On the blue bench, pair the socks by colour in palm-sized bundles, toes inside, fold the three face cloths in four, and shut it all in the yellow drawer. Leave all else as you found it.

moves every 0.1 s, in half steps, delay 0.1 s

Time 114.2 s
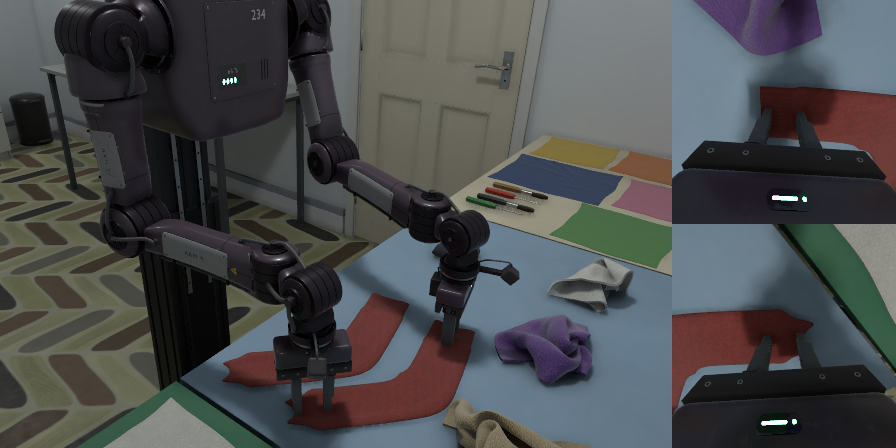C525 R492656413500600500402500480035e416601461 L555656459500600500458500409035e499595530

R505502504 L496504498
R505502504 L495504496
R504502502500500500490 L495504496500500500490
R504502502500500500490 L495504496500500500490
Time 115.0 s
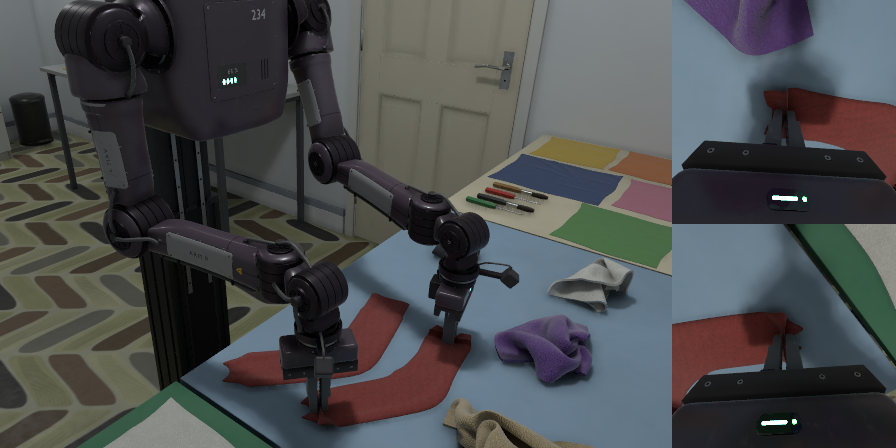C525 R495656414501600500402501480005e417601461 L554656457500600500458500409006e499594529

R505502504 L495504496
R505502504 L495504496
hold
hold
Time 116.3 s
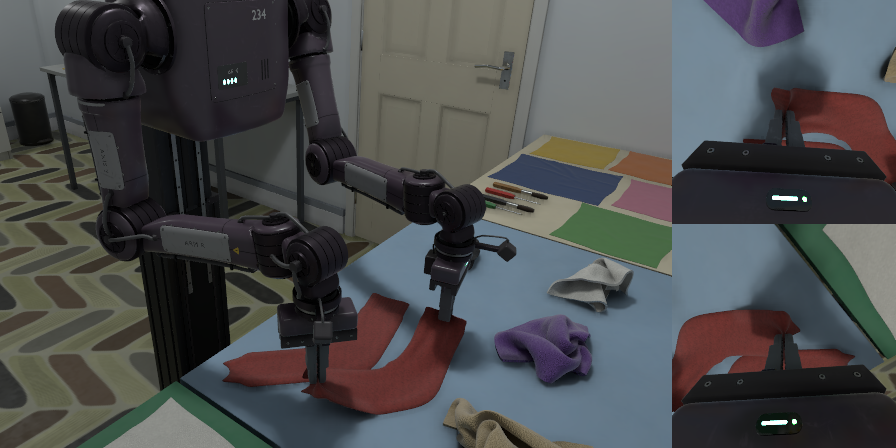C525 R494642416500600500402500480003e415600458 L551642458500600499458500409004e497595531

R480460516 L480460516
R476460519 L476460519
R474460522 L474460522
R474466522 L474466522
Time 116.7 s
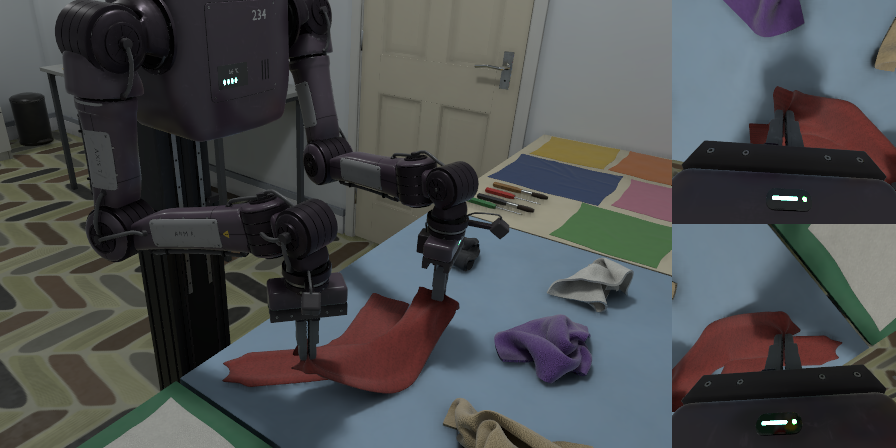C525 R489633419500600500402500480003e411600457 L547634461500600499458500409004e496597534

R483480514 L485478513
hold
R500498500 L500500500
hold
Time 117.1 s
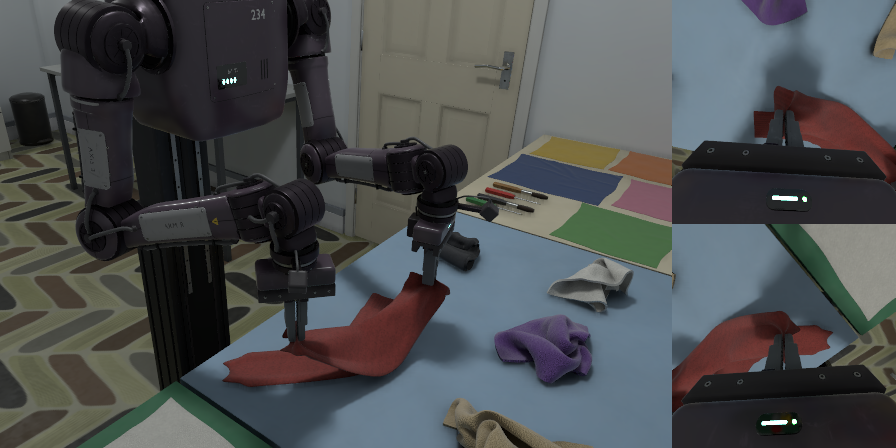C525 R486629422500600500402500480003e408600457 L543629464500600500458500409004e494598536

hold
hold
hold
hold
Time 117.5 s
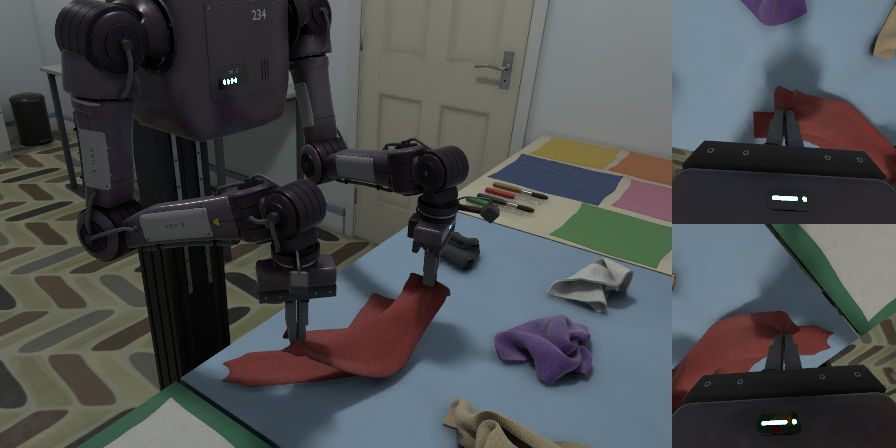C525 R486629422500600500402500480003e408600457 L543629463500600500458500409004e494598536

hold
hold
hold
hold
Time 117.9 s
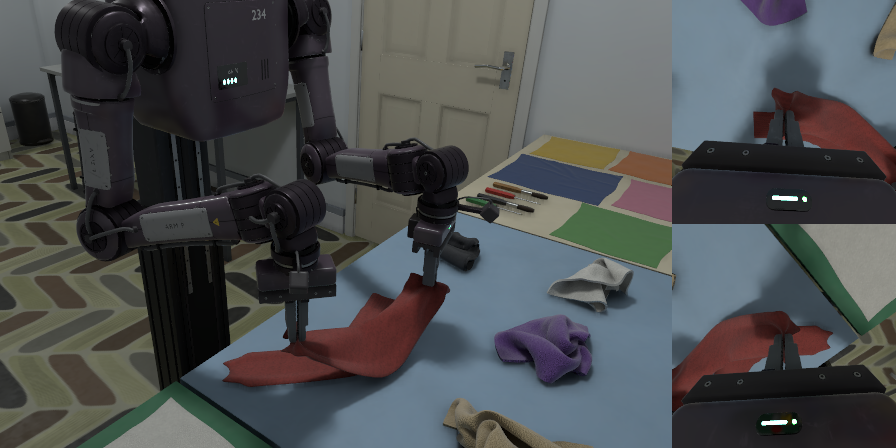C525 R486629422500600500402500480003e408600457 L543629463500600500458500409004e494598536

hold
hold
hold
hold
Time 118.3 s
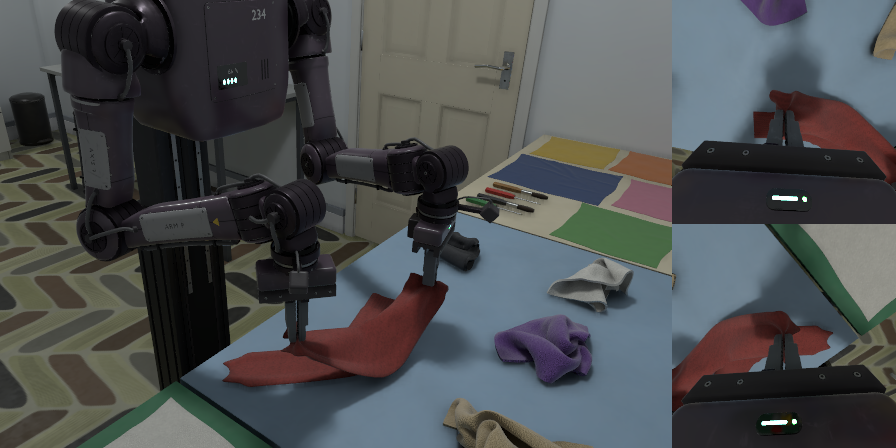C525 R486629422500600500402500480003e408600457 L543629463500600500458500409004e494598536

hold
hold
hold
hold
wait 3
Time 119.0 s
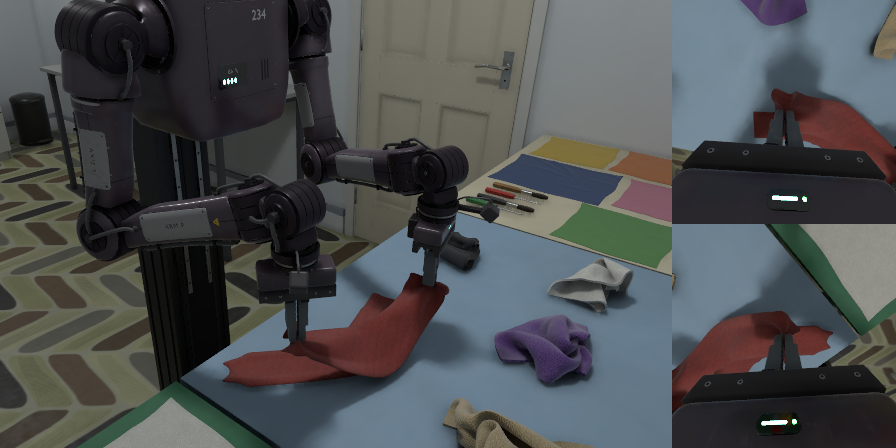C525 R486629422500600500402500480003e408600457 L543629463500600500458500409004e494598536

hold
hold
hold
hold
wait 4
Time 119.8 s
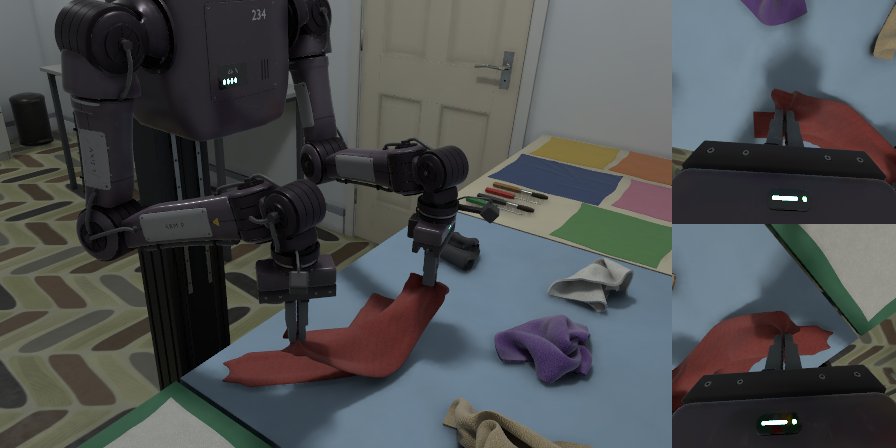C525 R486629422500600500402500480003e408600457 L543629463500600500458500409004e494598536

hold
hold
hold
hold
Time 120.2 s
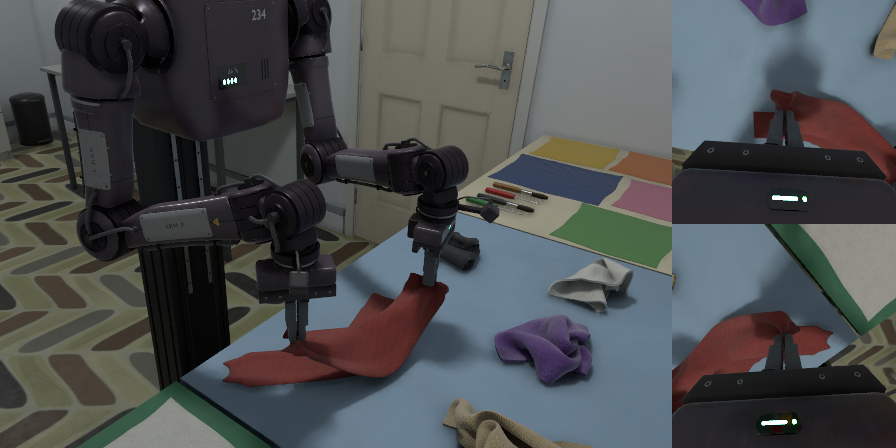C525 R486629422500600500402500480003e408600457 L543629463500600500458500409004e494598536

hold
hold
hold
hold
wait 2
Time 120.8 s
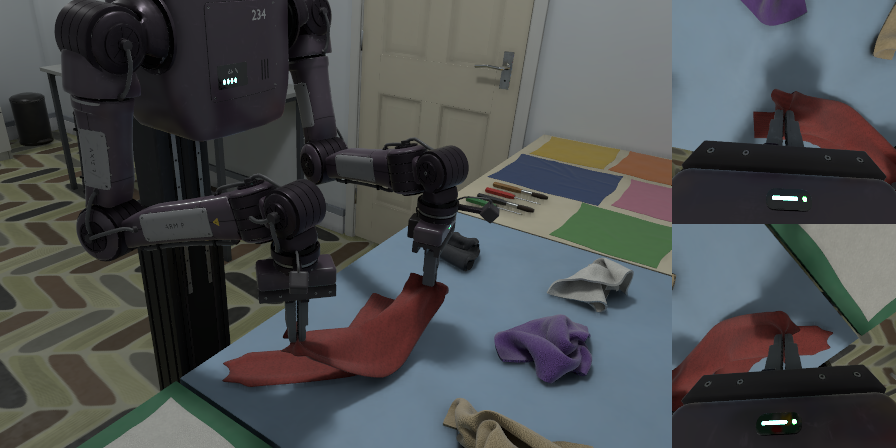C525 R486629422500600500402500480003e408600457 L543629463500600500458500409004e494598536

hold
hold
hold
hold
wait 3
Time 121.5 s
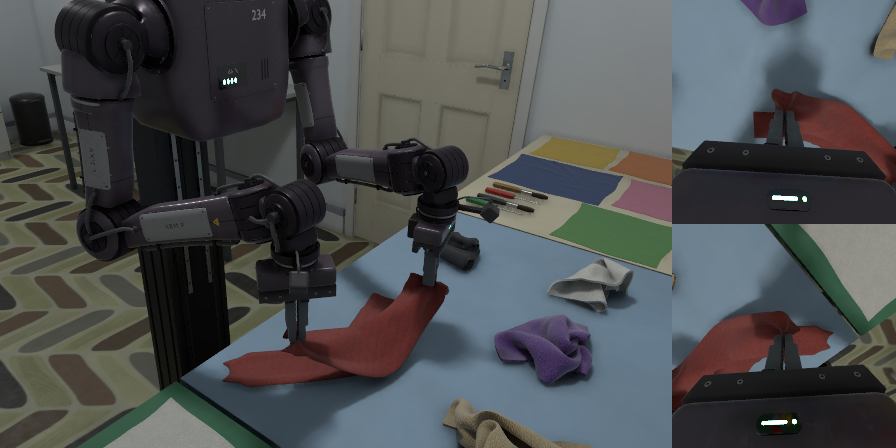C525 R486629422500600500402500480003e408600457 L543629463500600500458500409004e494598536

R498510504 L498510504
R495522506 L495520506
R493526507 L491526508
R488526508 L490526510
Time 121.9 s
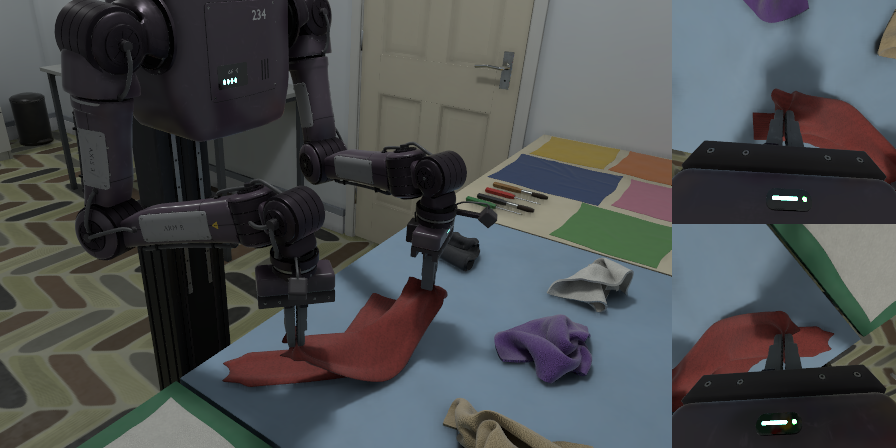C525 R485632422500600500402500480003e407600458 L543632464500600500458500409004e494598537

R485528513 L485528513
R480530516 L478530517
R473530521 L473530521
R468530527 L468530524
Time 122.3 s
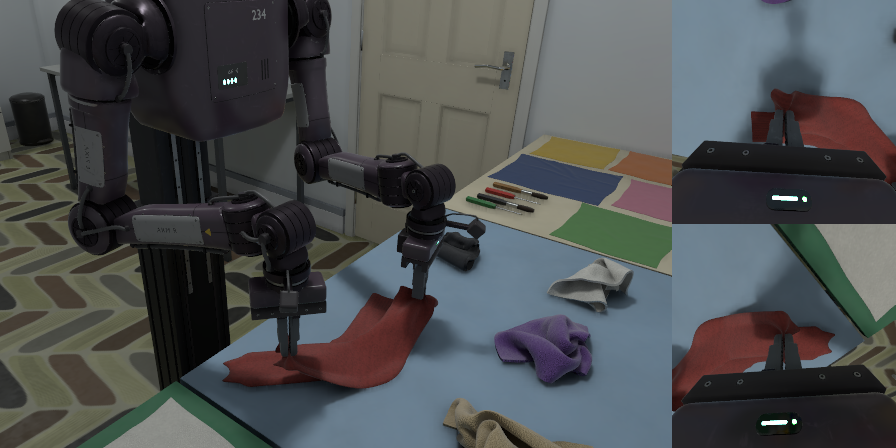C525 R482639425500600501402500480003e402600462 L539639467500600500458500409004e490599541

R466530528 L468530527
R469530526 L468532527
R473530524 L470530523
R473530521 L474528522
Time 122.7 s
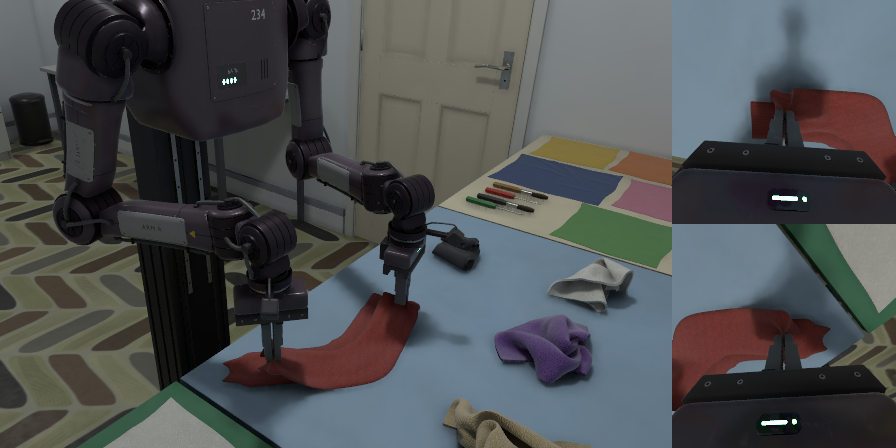C525 R475646431500600500402500480003e394598467 L532646472500600500458500409004e485600548

R473528521 L476528521
R473526521 L475526520
R475524520 L475524520
R478522517 L476524519
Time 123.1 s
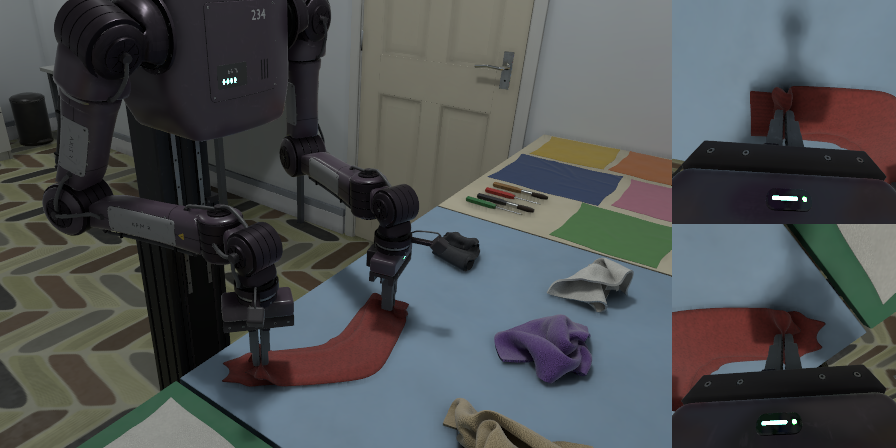C525 R469652435500600500402500480003e388596472 L526652477500600500458500409004e481601554

R486514512 L485514513
R495504506
hold
L500500500
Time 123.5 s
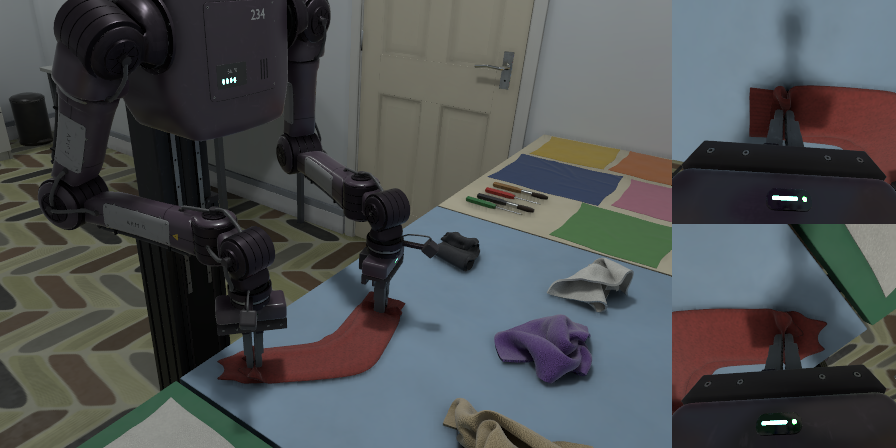C525 R466655437500600500402500480003e385595474 L524655479500600500458500409004e479601557

hold
hold
hold
R494500499499500498510 L502500506500500500510
R489500498499500498521 L505500511500500500521
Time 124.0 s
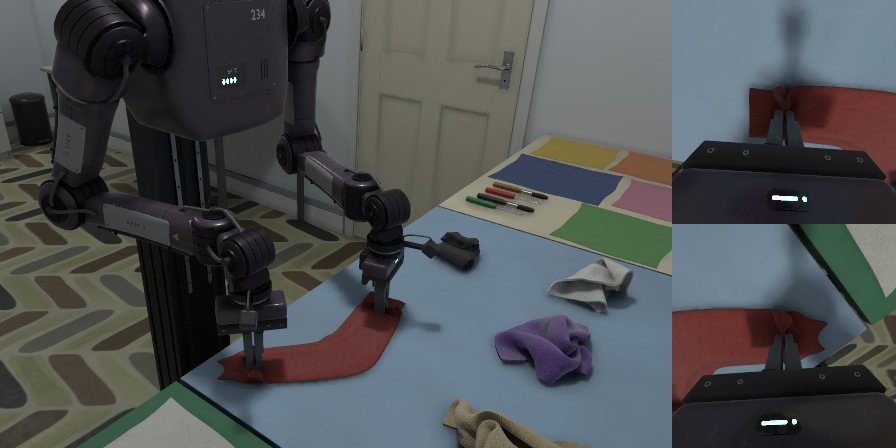C525 R466655437500600500402500480003e385595474 L524655479500600500458500409004e479601557

R487500502 L505500514
R487500502498500501533 L503502512500500500533
R487500499 L503502512
R488502496500500500516 L503500512500500500535
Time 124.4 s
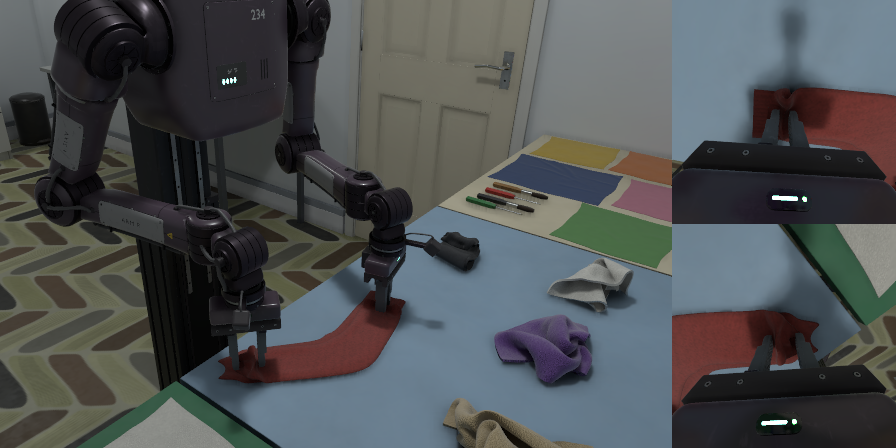C525 R464655437500600499402500480036e383594475 L525655481500600500459500409020e478600558

R489502498 L503500512
R488500501 L502502511
L502500506
R496496501 L501496504
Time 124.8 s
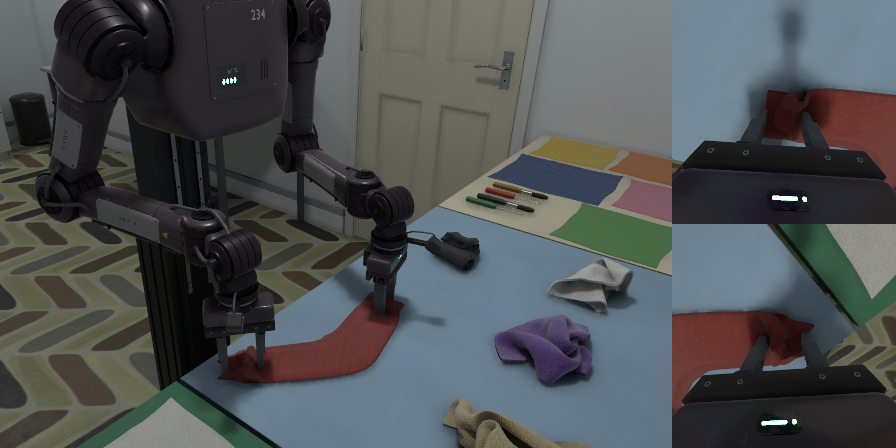C525 R461655436500600500402500480048e382593478 L526655483500600499459499409048e477600559

R498476501 L501478504
R498458501 L501460504
R498468501 L499468503
hold
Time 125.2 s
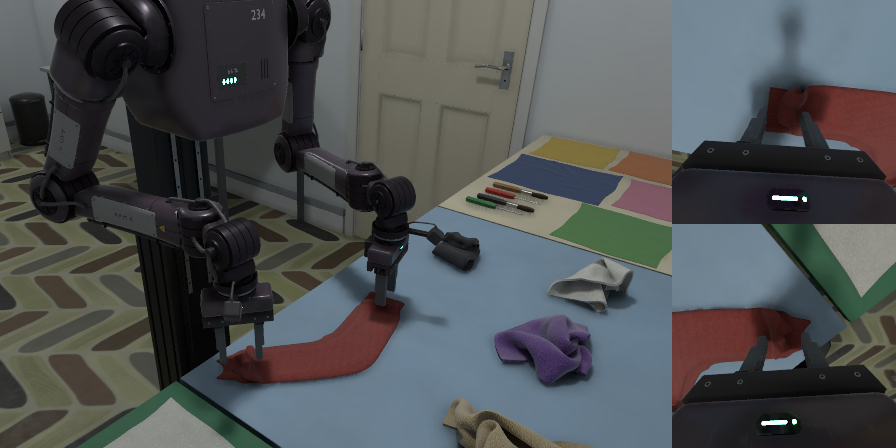C525 R461650436500600499402500480048e381593476 L527650484500600499459499409048e478600560

hold
hold
hold
R506514505501500497504
R511526509503500493500
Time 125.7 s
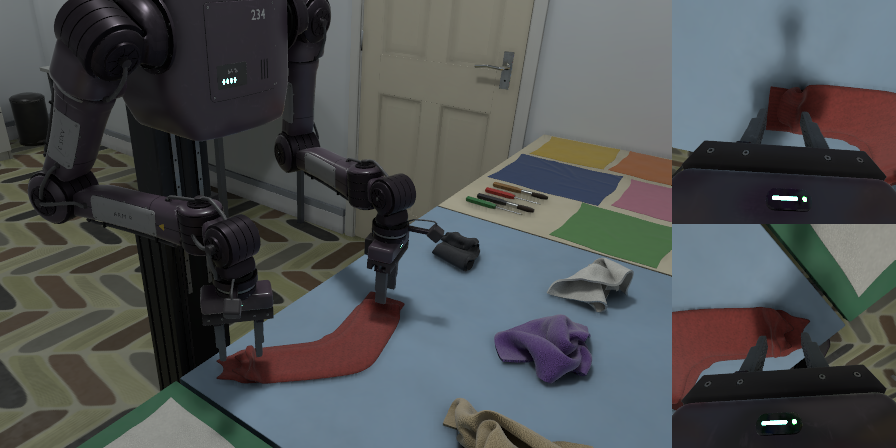C525 R462650436501600500402500480048e381593475 L526649484500600500459500409048e478600560

R506526508501500494500
R501522504
R498516501
R497512499
